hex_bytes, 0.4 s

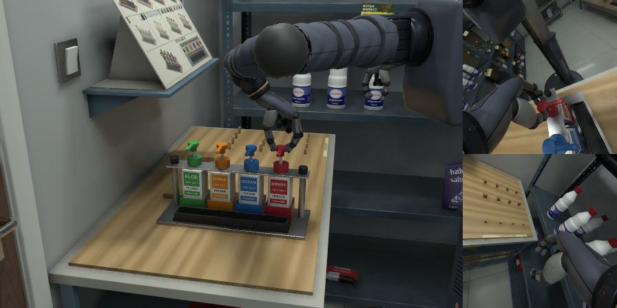R 480 409 1629, 0 100 0, -61 0 79, 38, tips 15 20 124, 24 73 125, 6 73 125, -10 40 66, -22 39 60. L 118 407 1130, -2 100 -4, -100 -1 2, 19, tips 15 -28 124, 24 -63 125, 7 -61 123, -10 -43 56, -22 -42 51. Base. Camera 610, 0 35 94, 100 1 0

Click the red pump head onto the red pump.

8008008008008008009AF8008008008008008008008008008008008008008008007ED7FF7EC800800800F50800800800800800800800800800800800800800800800800800800
